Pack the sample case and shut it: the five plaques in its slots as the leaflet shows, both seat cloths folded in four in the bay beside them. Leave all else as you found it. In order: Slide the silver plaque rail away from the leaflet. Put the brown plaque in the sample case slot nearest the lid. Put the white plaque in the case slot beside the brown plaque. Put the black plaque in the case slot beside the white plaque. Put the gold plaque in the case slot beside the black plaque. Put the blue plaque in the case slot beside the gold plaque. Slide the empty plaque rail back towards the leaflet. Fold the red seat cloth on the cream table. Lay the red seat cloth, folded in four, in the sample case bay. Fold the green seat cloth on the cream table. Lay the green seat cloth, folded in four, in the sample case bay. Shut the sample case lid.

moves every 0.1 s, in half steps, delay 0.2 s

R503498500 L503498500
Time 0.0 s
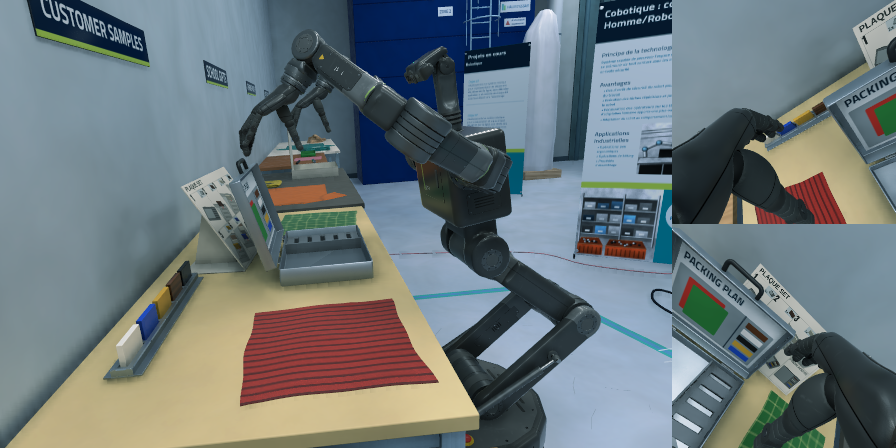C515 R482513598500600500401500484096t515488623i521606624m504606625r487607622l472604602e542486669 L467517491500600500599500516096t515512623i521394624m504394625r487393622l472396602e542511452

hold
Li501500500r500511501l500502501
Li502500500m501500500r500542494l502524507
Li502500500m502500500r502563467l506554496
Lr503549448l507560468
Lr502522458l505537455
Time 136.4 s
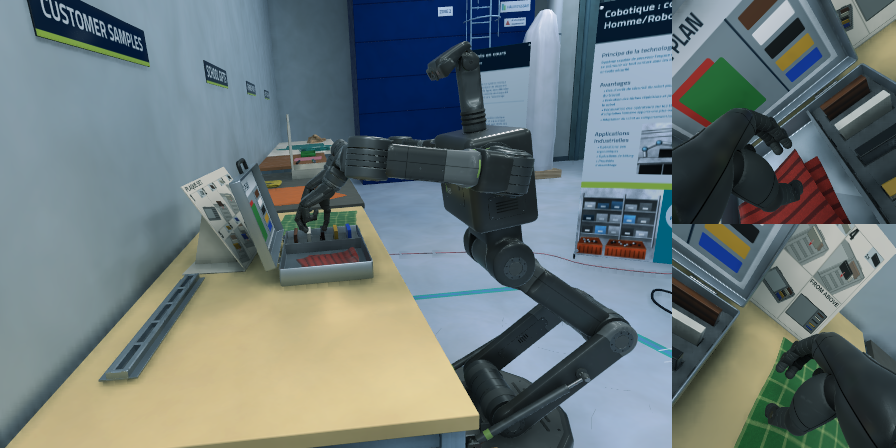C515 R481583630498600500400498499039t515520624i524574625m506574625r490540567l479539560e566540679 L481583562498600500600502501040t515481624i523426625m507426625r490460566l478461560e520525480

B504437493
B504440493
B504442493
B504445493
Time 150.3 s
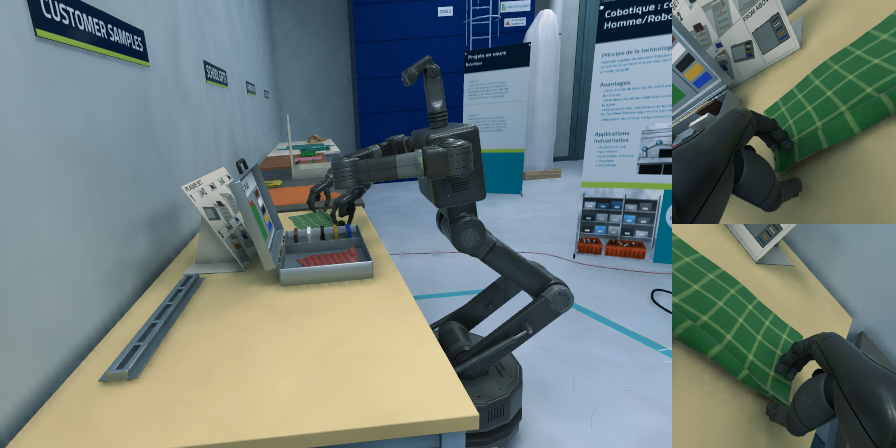C515 R478604705491599496408490462038t515520624i524573625m506573625r490541564l479540559e572545753 L503604644490599497592510538038t515480624i524427626m507427625r490460565l479461559e510548580

hold
R501494499t500499500i500501500m500501500 L503494497t500503500i500497500m500497500
R503476497t500493500i500507500m500507500 L503476497t500507500i500492500m500493500
R503452497i500508500m500507500 L501454499
R506434495497508500500 L493434501501508499500m500496500
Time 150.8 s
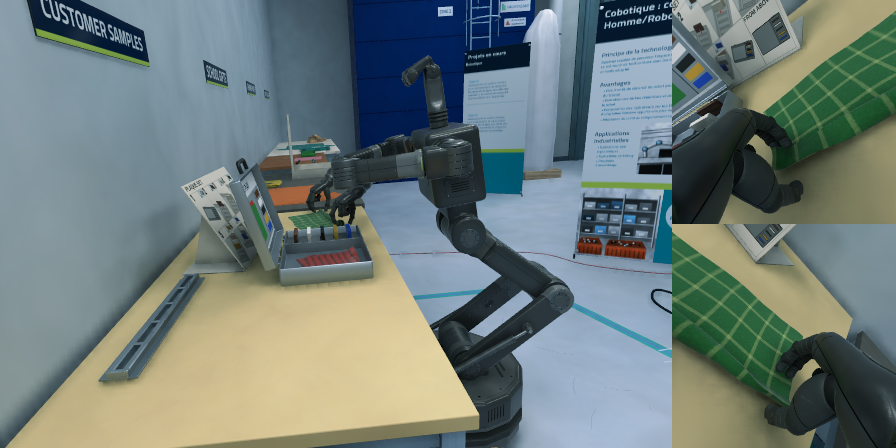C515 R478603705491599496408490462042t515518625i524575625m506575625r490540566l479539560e572545753 L503603644490599496592510538043t515482624i524424625m507424625r490460566l478461560e510548580

R513428491494516500500i500502500 L483430502506516497500
R519442485490524498500 L470444503510526496500
R522462483486530496500 L462464505513532496500e491472446
R525478483485534495500 L456478505516536497500
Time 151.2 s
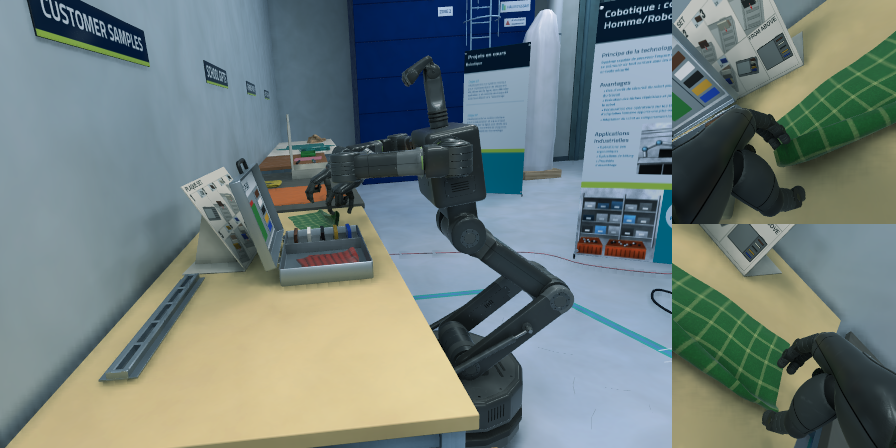C515 R479591704490599494406489469055t515512625i524582625m506582625r490540566l479539560e574543754 L501591645491600499595509532054t515488624i524418625m507418625r490460566l478461560e509542578

R526484482485536495500 L454484506516538497500
R528488480486536496500 L457488506516538497500
R528488480486536496500 L457488506516538497500
R525488480486536496500 L457488506516538497500
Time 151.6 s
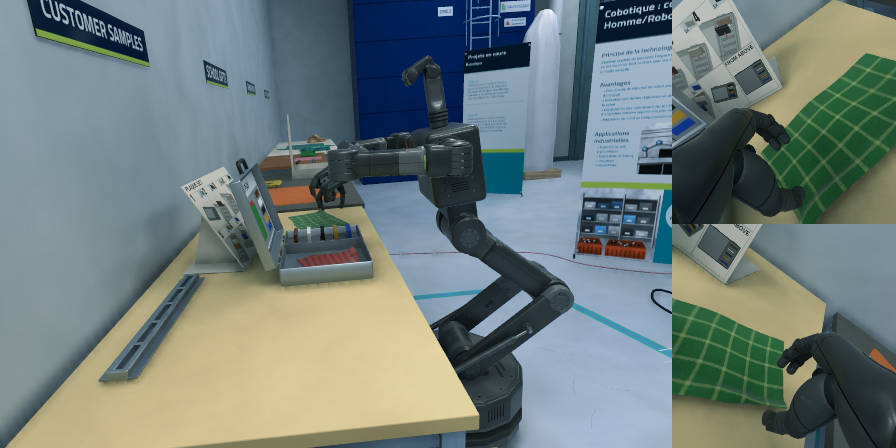C515 R484587701491599486401490492055t515512625i524582625m506582625r490540566l479539560e577542754 L492588647496599510600504508054t515488624i524418625m507418625r490460566l478461560e507539566

R522488480486536496500 L459488508516536497500
R521490478487536498500 L460490509513536496500
R520492477489536497500 L461492511513538496500e503508470
R518492473489538497500 L465492512513540496500
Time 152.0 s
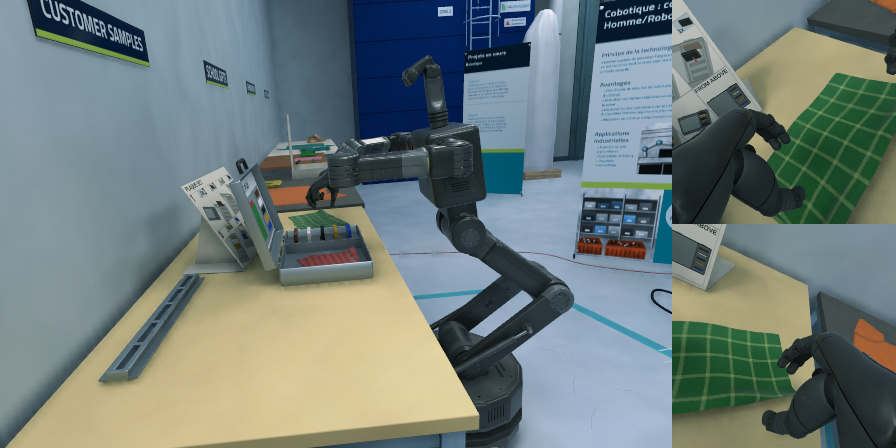C515 R488585697489597479402492518055t515512625i524582625m506582625r490540566l479539560e578541755 L484586649502598521599501483054t515488624i524418625m507418625r490460566l478461560e507541556

R516492472490538498500 L468492513510538496500
R513492472492538500500e457502491 L470492514510538496500
R510494472493538501500 L472494517509538498500
R507494469493538501500 L474494518507540496500
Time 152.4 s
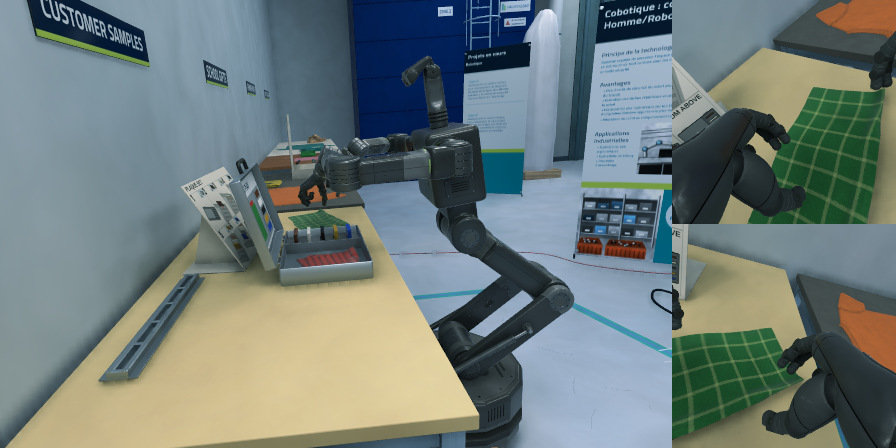C515 R491584692484596476410496542055t515512625i524582625m506582625r490540566l479539560e574543754 L477584652512596525591500458054t515488624i524418625m507418625r490460566l478461560e508543551

R505496466494538503500 L478494520506540497500
R503498465496540501500 L480496523506540497500
R499498463497540503500 L483498523504540499500
R498498462497540503500 L483498523504540499500e500510551
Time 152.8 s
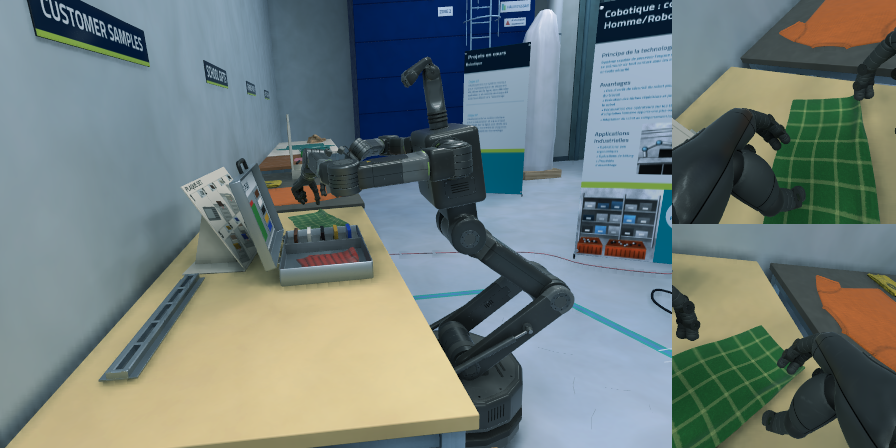C515 R492584686477594476424497565055t515512625i524582625m506582625r490540566l479539560e562544751 L472584656521594525576500435054t515488624i524418625m507418625r490460566l478461560e507546553

R498498464497540503500 L485498522503540497500
R499498463497540503500 L486498523503540497500
R500500465499538501500e424500445 L488500522503538497500e503500572
R499498469499530501500e439474453 L488500519503532500500e504490564
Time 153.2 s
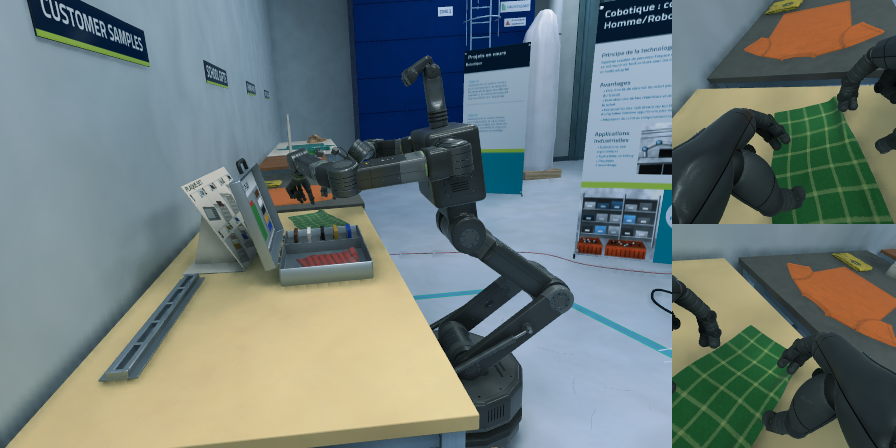C515 R491583679469593482444498583055t515512625i524582625m506582625r490540566l479539560e545546743 L469583661530593521556501417054t515488624i524418625m507418625r490460566l478461560e507548562

R498496480499522501500e461456468 L492496512503522500500e504486550
R501496489499512501500e482466486 L498496507501512501500
hold
hold
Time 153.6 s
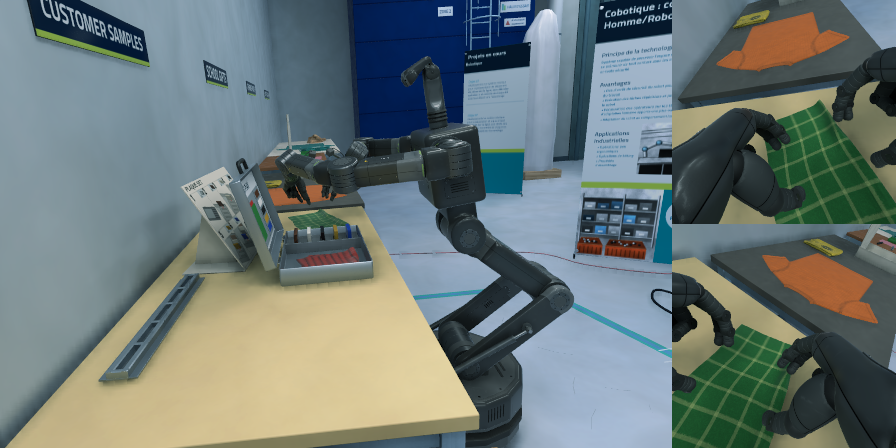C515 R490584675465593487461498592055t515512625i524582625m506582625r490540566l479539560e533543733 L467584665535592516539501408054t515488624i524418625m507418625r490460566l478461560e508548574

hold
R502520496503500500500 L503520494503500500500e500508494
R503544494504500502500 L503544492504500502500e499514487
R503570492506500503500 L505570490504500502500e501524483
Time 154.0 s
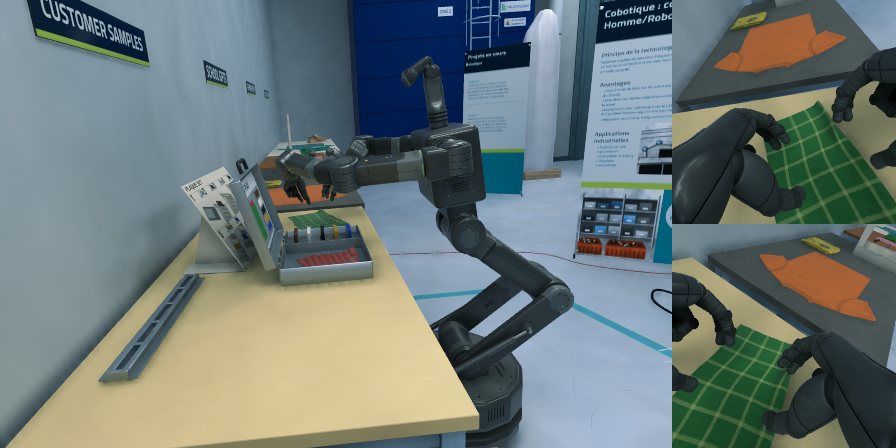C515 R490584675465593487462499592055t515512625i524582625m506582625r490540566l479539560e532541733 L467584665534593516538502408054t515488624i524418625m507418625r490460566l478461560e508547576

R505580493 L503580492504500502500e502534487
R503576494504500502500 L503576494e507538496
R503558497 L502558496
R503536497 L503536497501500501500
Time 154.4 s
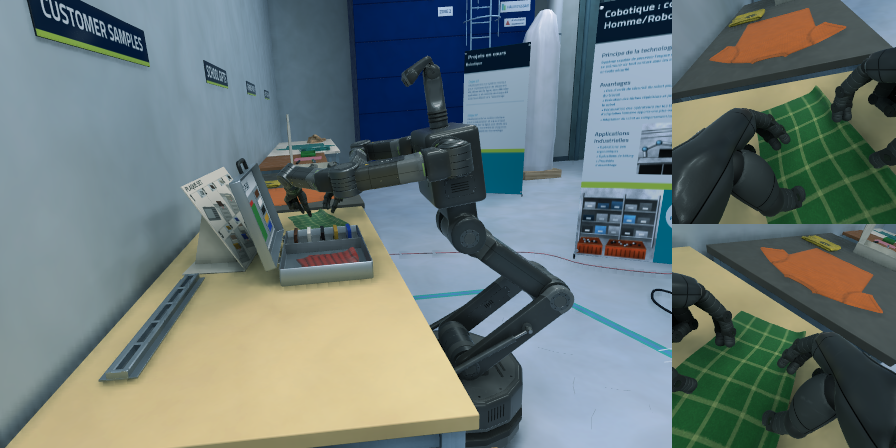C515 R491598674464593490462495592055t515512625i524582625m506582625r490540566l479539560e530547731 L467598664534592518538504408054t515488624i524418625m507418625r490460566l478461560e509551573

R504524499t500503500i500497500m500497500 L504524499t500496500i500503500m500502500
Rt500505500i500495500m500495500 L503510497t500494500i500505500m500505500
R501506499i500495500m500495500
Ri500495500m500495500 L501506499t499495500i500504500m500505500
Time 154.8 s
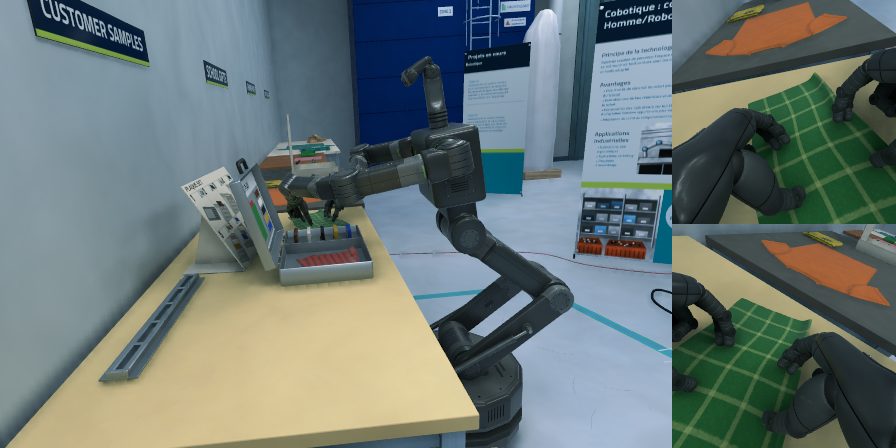C515 R491605673463592490462494592053t515513625i524580626m506580625r490540566l479539560e530552730 L467605664533592519538506408052t516487624i523420625m507419625r490460566l478461560e509557573

R500504500503500500500t499504500i500495500m500495500 L500506500501500501500i500504500m500505500
Rt499505500i500494500m500495500 Lt499496500i500504500
Ri500494500m500495500 L501504499503500500500i500504500m499505500
R500504500503500500500t499505499i500494500m500495500 L503504497503500500500t498496500i500504500m499504500
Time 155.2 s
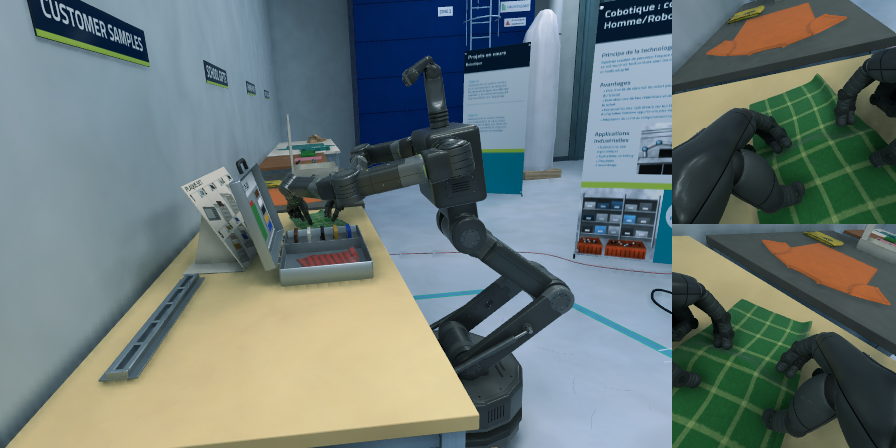C515 R491605673463592490462494592045t516514625i524573626m507574625r490540566l479539560e530552730 L467605664532593519538506408043t517483624i523425625m507425625r490460566l478461560e510557574

R500504500506500500500t499506499i500494500m500495500 Lt498496500i500504500m500504500
Rt499506500i500494500m500495500 L503506497501500501500i500504500m500504500
R501504499504500502500t499505500i500494500m499496500 L503506497504500502500t498496500i500503500m500504500
Rt498505500i500494500m499495500 Li500504500m500504500
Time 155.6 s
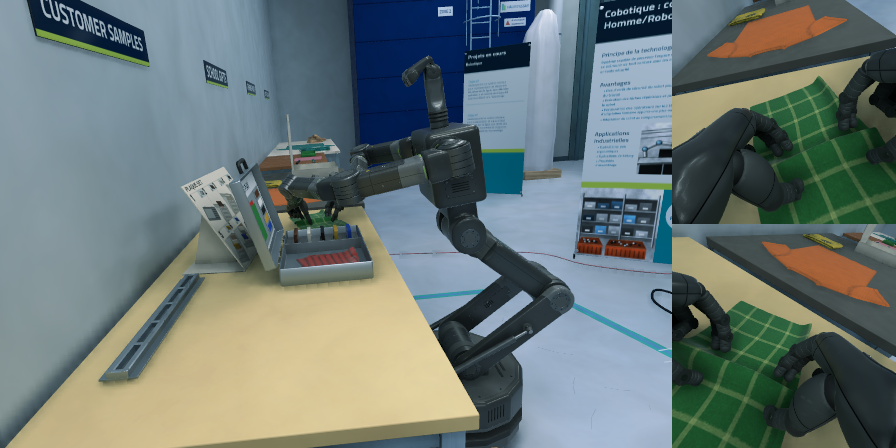C515 R491605673463592492462493592034t517518624i524566626m507569625r490540566l479539560e530552729 L467605664532592521538507408034t517479624i523430625m507429625r490460566l478461560e510557573

Rt498506500i500494500m500495500 Lt498496500m500504500
R500504500503502500500t498506500i500494500 Lt498496500i500504500m500504500
Rt498507500i500494500m500496501 Li500504500m500504500
Rt498507499i500494499m500496500 Lt497496500m500504500
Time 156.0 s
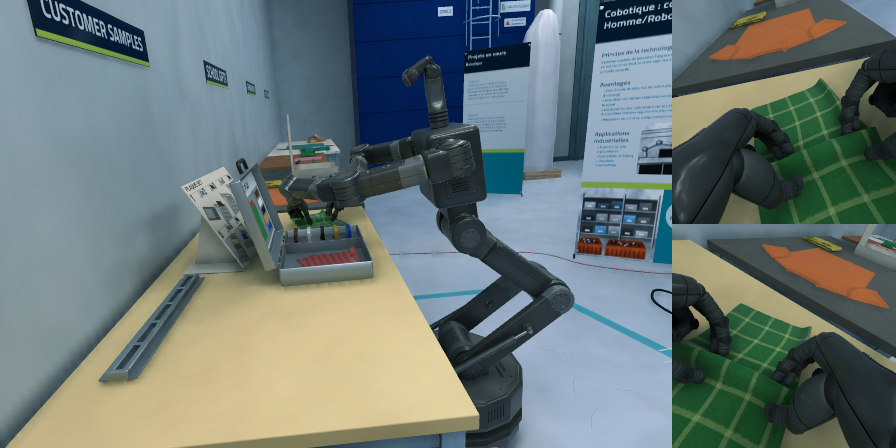C515 R491605673462592492462492592026t517521625i524559626m506564625r490540566l479539560e529552729 L467605663532592522538509408028t518477624i523434625m507433625r490460566l478461560e510558572

Rt498507499i500493499m500495500 Lt497496500i500504500m500504500
Rt499507499m500495500 L500504497i500504500m500504500
R503504500501500499500i499494499 Lt498496500i500504500m500504500
Rt499502499i498494498m500495500 L503502497t498496500i500504500m499504500
